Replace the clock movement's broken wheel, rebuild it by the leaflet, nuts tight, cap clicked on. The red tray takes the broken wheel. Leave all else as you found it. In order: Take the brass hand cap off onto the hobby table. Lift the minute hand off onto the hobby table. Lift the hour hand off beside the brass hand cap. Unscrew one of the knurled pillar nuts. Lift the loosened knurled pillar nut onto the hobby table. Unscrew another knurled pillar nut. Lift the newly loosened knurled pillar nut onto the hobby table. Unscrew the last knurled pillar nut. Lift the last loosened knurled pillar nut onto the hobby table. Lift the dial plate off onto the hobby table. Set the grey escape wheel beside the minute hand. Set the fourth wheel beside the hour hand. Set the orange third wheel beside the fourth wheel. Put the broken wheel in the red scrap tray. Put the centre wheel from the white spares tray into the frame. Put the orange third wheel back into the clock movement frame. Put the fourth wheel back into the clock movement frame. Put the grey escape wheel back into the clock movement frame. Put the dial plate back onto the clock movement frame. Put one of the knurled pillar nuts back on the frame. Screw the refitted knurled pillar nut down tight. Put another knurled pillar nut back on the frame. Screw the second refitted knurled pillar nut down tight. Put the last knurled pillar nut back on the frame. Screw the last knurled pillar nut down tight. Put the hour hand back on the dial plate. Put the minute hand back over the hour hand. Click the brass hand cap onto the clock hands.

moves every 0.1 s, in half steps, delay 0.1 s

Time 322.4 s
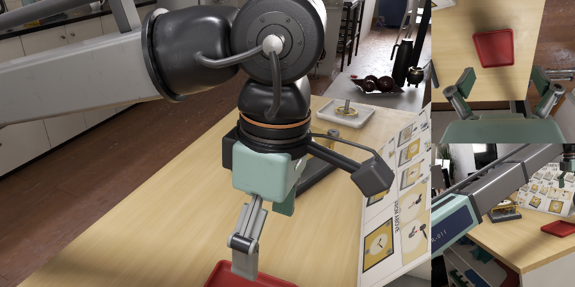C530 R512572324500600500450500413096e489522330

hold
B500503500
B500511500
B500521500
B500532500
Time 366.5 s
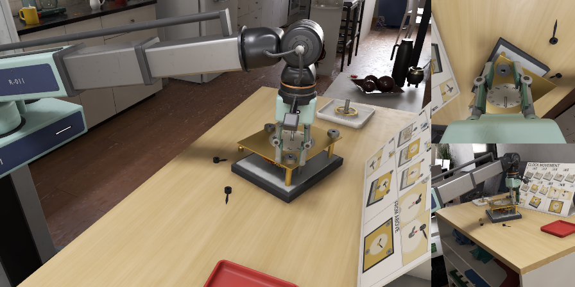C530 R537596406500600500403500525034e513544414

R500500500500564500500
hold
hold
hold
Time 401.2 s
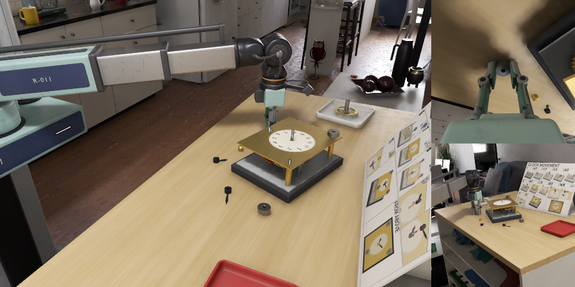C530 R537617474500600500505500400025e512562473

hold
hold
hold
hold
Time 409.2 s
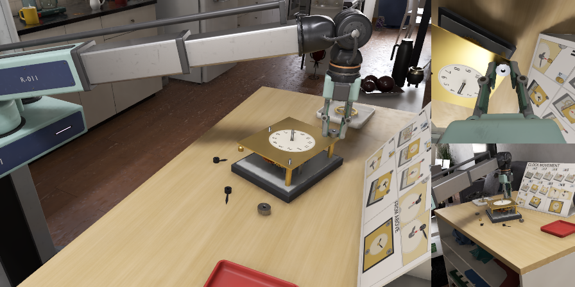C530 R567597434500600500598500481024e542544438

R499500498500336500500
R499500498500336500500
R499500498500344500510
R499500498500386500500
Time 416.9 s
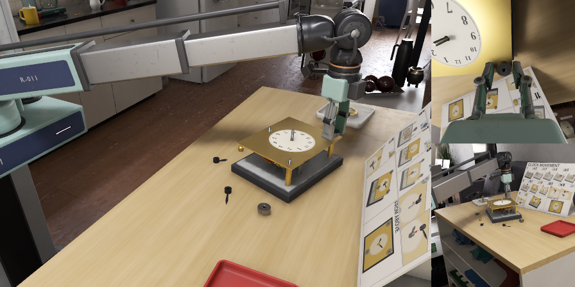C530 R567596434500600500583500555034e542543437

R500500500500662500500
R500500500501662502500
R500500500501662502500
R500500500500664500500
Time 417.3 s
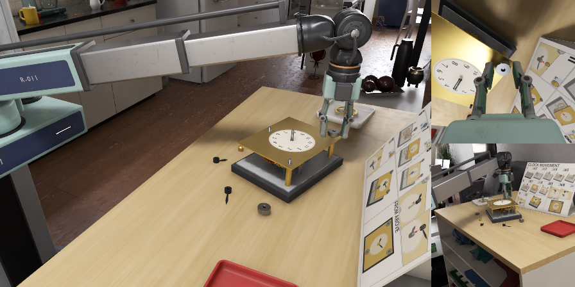C530 R567596434500600500595500470034e542543437

R500500500500664500500
R500500500500664500500
R500500500500662500500
R500500500500662500500
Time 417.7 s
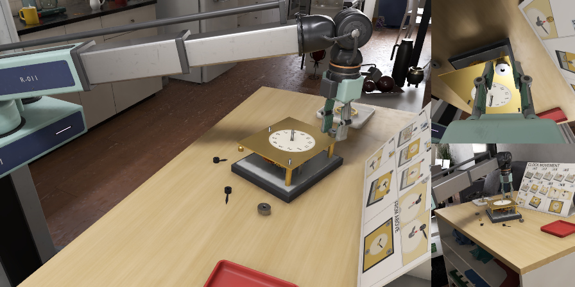C530 R567596434500600500546500411034e542543437

R500500500500662500500
R500500500500662500500
R500500500500662500500
R500500500500664500500
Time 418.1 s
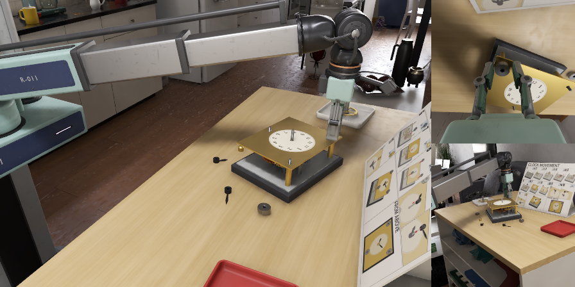C530 R567596434500600500459500409034e542543437

R500500500500664500500
R500500500500662500500
R500500500500662500500
R500500500500654500465
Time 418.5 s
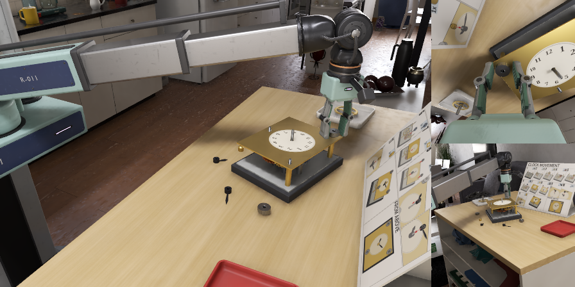C530 R567596434500600500401500487034e542543437

R500500500500614500500
hold
hold
R500500500500500500500
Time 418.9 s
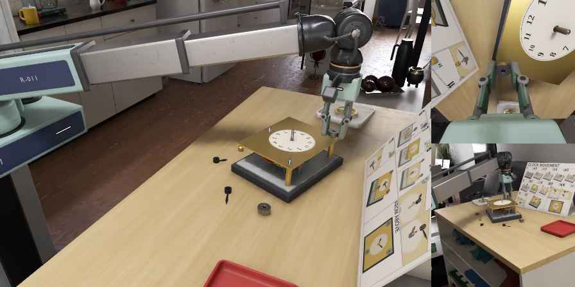C530 R567596434500600500415500552025e542543437

R500500500500454500500
R500500500500404500500
R500500500500364500500
R500500500500346500500
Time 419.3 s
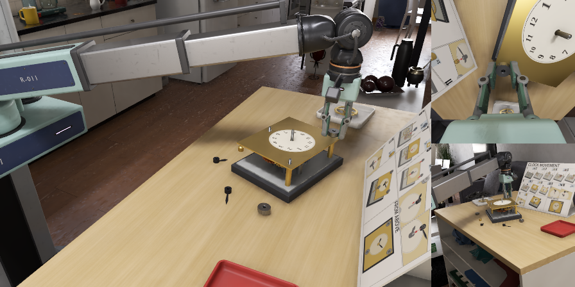C530 R567596434500600500407500537025e542543437

R500500500500340500500
R498500501500338500500
R498500501500338500500
R498500501500338500500
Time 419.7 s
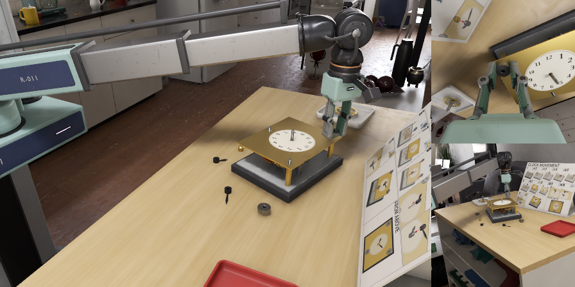C530 R567596434500600500407500464025e543543437

R497500499500338500500
R497500499500338500500
R497500499500336500500
R497500499500336500500
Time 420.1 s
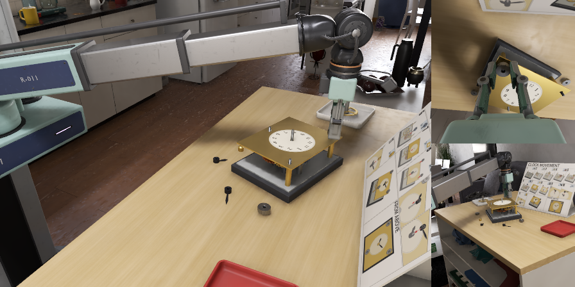C530 R567596434500600500481500402025e542543437

R496500497500336500500
R496500497500338500500
R496500497500338500500
R498500496498338501500
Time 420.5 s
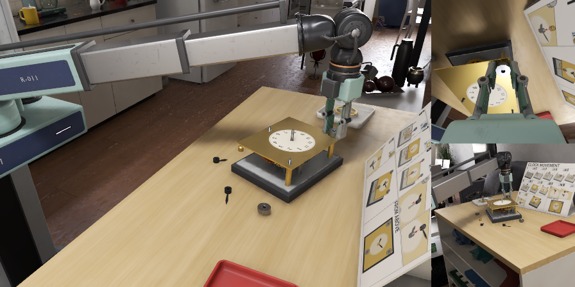C530 R567596434501600500565500424025e542543437

R498500496498338501500
R498500496498338501500
R500500496498338501500
R500500496500338500500
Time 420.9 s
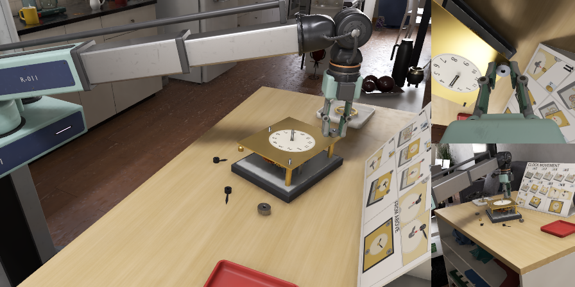C530 R567596434500600500600500504025e542543437

R500500496500336500500
R500500496499344498510
R500500496499386498509
hold
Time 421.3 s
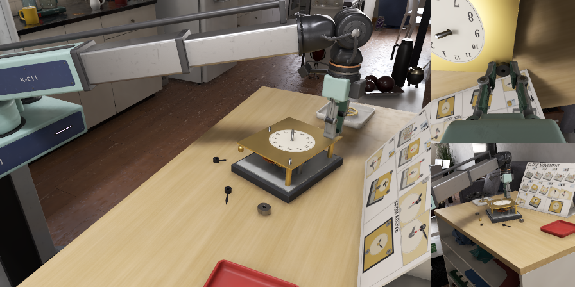C530 R567596434500600501560500580025e542543437

hold
hold
hold
hold
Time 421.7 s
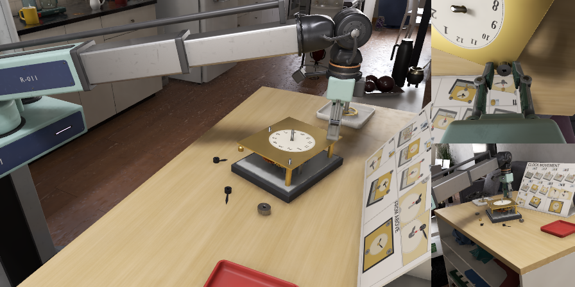C530 R567596434500600500535500593034e542543437

hold
R500500500500550500500
R500500500500600500500
R500500500500638500500
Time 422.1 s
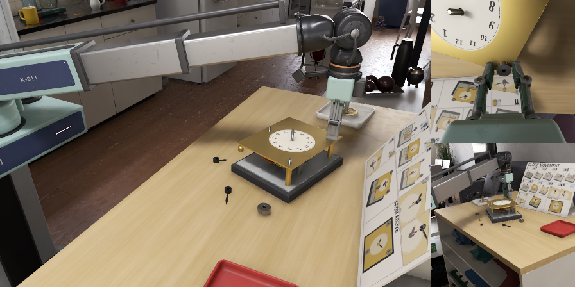C530 R567596434500600500547500589034e542543437

R500500500500654500500
R500500500500660500500
R500500500501662502500
R500500500501662502500
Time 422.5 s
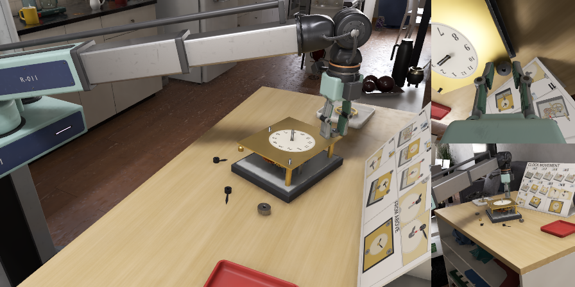C530 R567596434500600500597500525034e542543437

R502500499500662500500
R502502499500662500500
R500500500500662500500
R500500500500662500500
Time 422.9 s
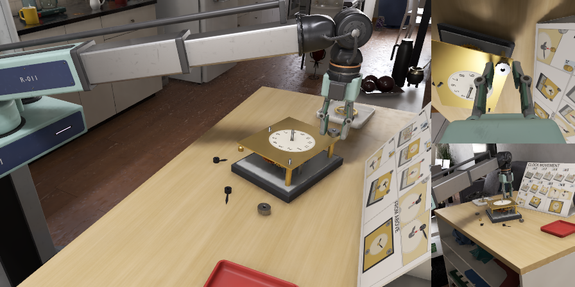C530 R567596434500600500586500449034e542543437

R500500500500664500500
R500500500500664500500
R500500500500664500500
R500500500500662500500
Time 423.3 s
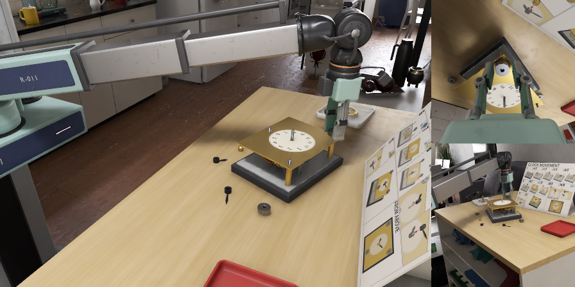C530 R567596434500600500502500400034e542543437

R500500500500662500500
R500500500500662500500
R500500500500662500500
R500500500500662500500
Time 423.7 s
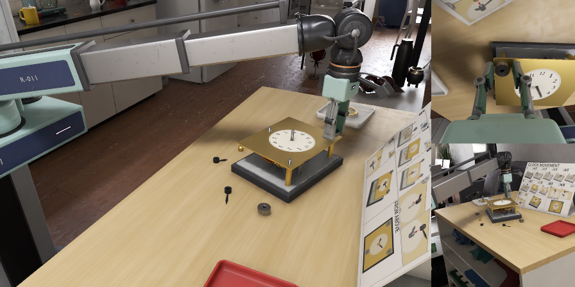C530 R567596434500600500423500436034e542543437

R500500500500662500500
R500500500500664500500
R500500500500656500466
R500500500500614500500
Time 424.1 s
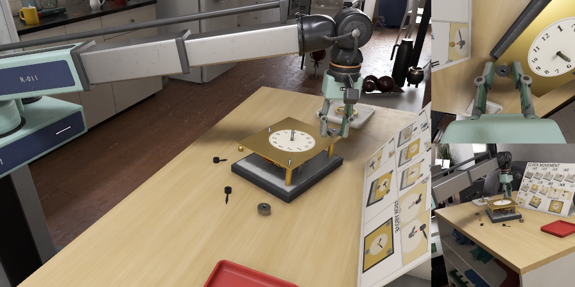C530 R567596434500600500400500509034e542543437

hold
hold
hold
hold
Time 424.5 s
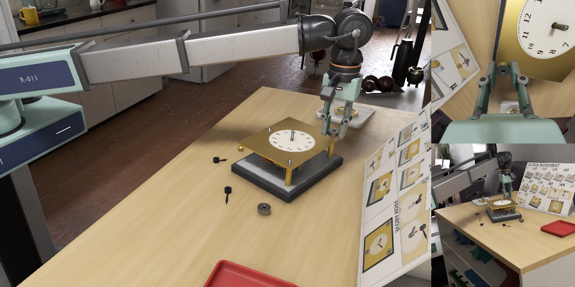C530 R567596434500600500416500555025e542543437

R500500500499494498500
R500500500500452500500
R500500500500402500500
R500500500500364500500
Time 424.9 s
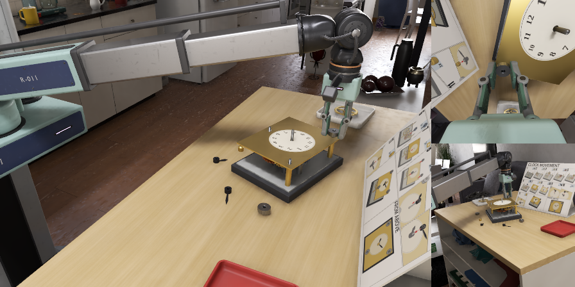C530 R567596434500600500410500544025e542543437

R500500500500346500500
R500500500500340500500
R498500501500338500500
R498498501500338500500
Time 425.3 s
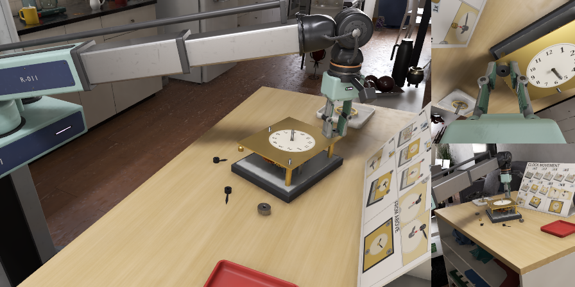C530 R567596434500600500407500463025e543543437

R498498501500338500500
R497498499500338500500
R497498499501338502500
R497498499501336502500
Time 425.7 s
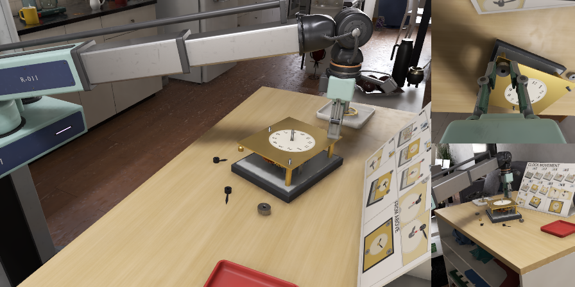C530 R567596434500600500470500405025e542543438

R497498499501336502500
R496498497500336500500
R496498497500338500500
R496496497500338500500
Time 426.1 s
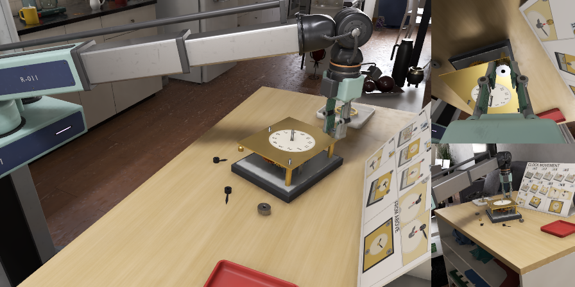C530 R567596434500600500557500418025e542543438

R498496496500338500500
R498496496498338501500
R498496496498338501500
R500496496498338501500
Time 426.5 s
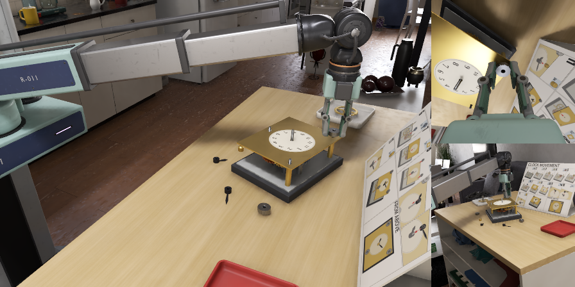C530 R567596434500600500600500493025e542543437

R500498496500338500500
R500498496500336500500
R500498496500346500500
R501498497499386498500
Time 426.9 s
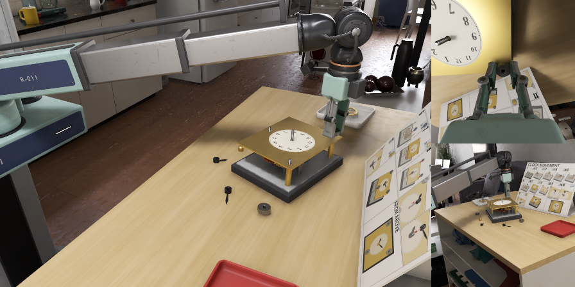C530 R567596434500600500568500573025e542543437

hold
hold
hold
hold
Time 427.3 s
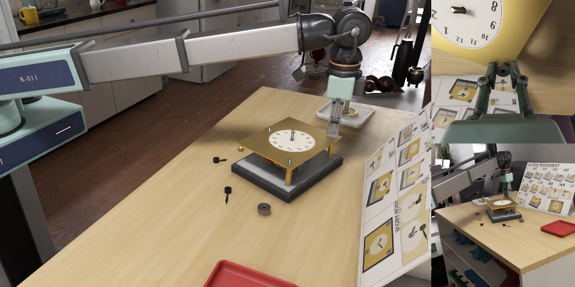C530 R567595434500600500536500593025e542543437

hold
R501484497
R502468499500502500500
R501456506500516500500
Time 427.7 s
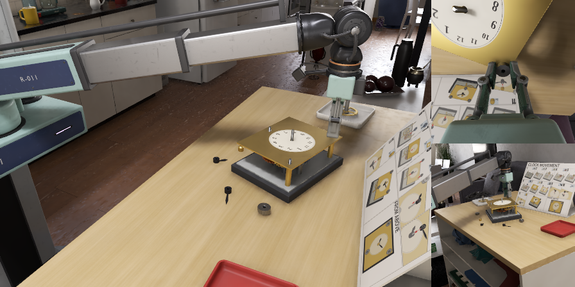C530 R567595434500600500535500594025e542542437

R502456517500534500500
R502472533500568500500
R501488545500598500500
R502502554500618500500
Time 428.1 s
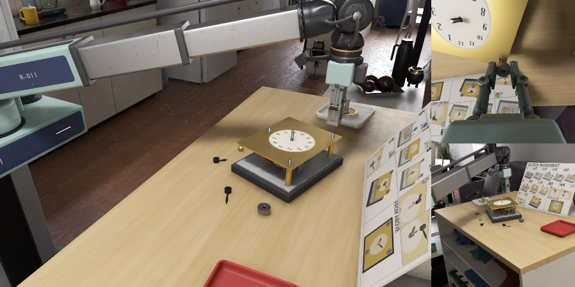C530 R567588437500600500556500583025e542537439

R503508560500628500500
R504512562501632502500
R503514560501634502500
R503516560500634500500
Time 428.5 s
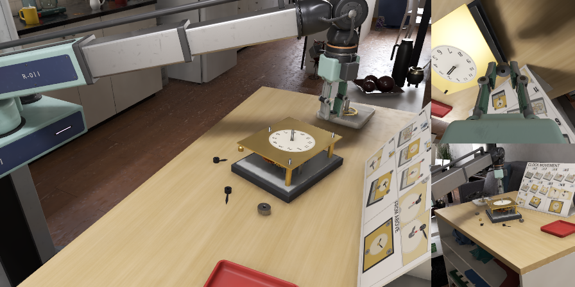C530 R567590446500600500596500528025e543537447

R503518560500634500500
R503522555500634500500
R502526551500634500500
R502532542500634500500
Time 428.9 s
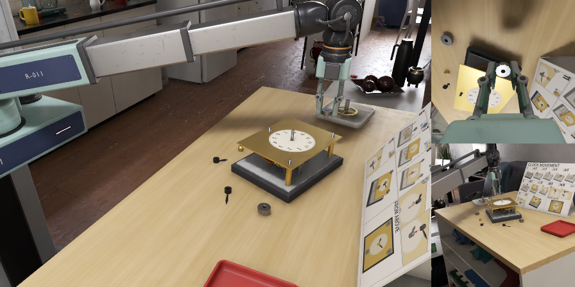C530 R568593456500600500590500456025e543540456

R502540533500634500500
R500548525502634499500
R501556520502630499500
R500562513500614500500
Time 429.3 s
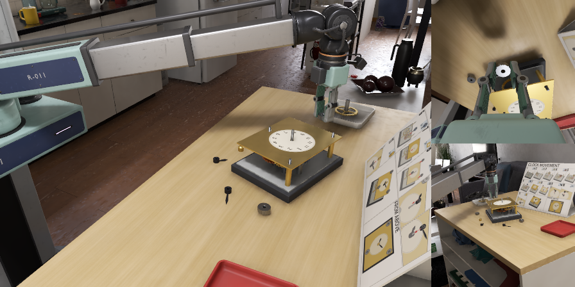C530 R568599461500600500536500407025e544545461

R501568511500590500500
R501572506500558500500
R499572503
R498556501
